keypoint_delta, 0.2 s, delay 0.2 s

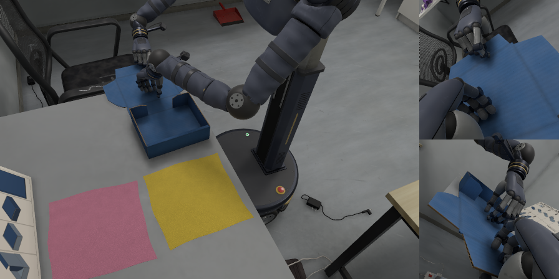R -205 842 1055, 12 85 -52, 19 -53 -82, 21, tips 17 22 106, 17 73 107, 6 44 74, -10 40 66, -21 39 60. L -158 810 895, 4 100 -5, 56 -7 -83, 28, tips 15 -25 124, 21 -68 125, 4 -68 125, -13 -69 121, -28 -70 109. Base. Camera 1633, 4 77 64, 100 -6 0

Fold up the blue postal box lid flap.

R500500500501498496499503503t500500500i500500500m500500499r500500500l500500500 L500511499503499497498499504t500501500i500500500m500500500r500500500l500500500 B500500500
